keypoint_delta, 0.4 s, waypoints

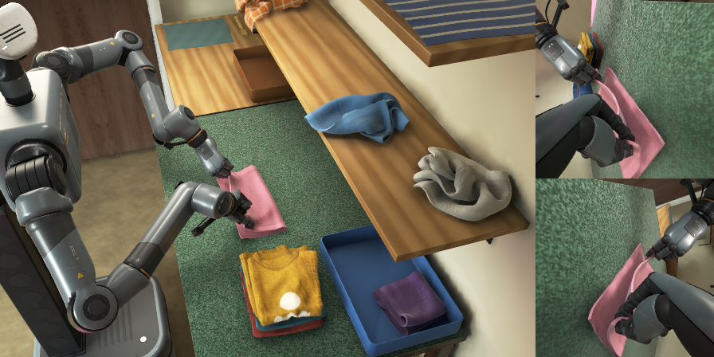R -71 1021 927, 60 80 3, -26 15 95, 0, tips 16 38 124, 24 51 125, 6 45 64, -14 43 57. L -145 1022 1127, 48 80 35, -39 -15 91, 0, tips 14 -38 124, 24 -50 125, 6 -45 64, -14 -43 56. Base. Camera 1070, -1 68 73, 100 2 0

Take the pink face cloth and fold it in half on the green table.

R487513497509493494507496502t503516495i499484493m500500500r500499500 L489511494503495505503496505t505485495i499514494m500500500r500500500 B500500500
